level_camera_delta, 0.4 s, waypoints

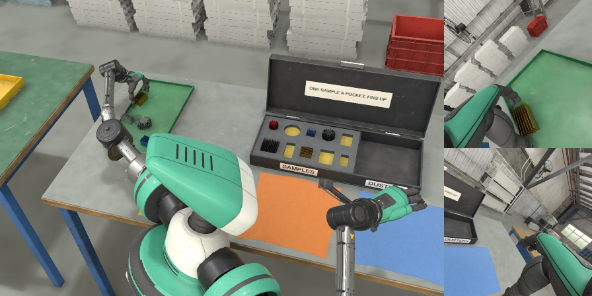R 355 938 678, 37 90 22, 78 -43 45, 96, tips 15 -12 123, 21 106 124, 4 106 125, -13 107 122, -28 104 102. L -413 1213 1512, -1 100 -1, -48 -1 -88, 72, tips 15 -3 124, 24 -90 126, 7 -90 125, -10 -40 66, -21 -39 60. Base. Camera 1253, -4 71 70, 100 6 0

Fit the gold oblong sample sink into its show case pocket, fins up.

R500500500 L499508500500500500501t500500500i500500500m500500500r500499499l500500500 B500500500
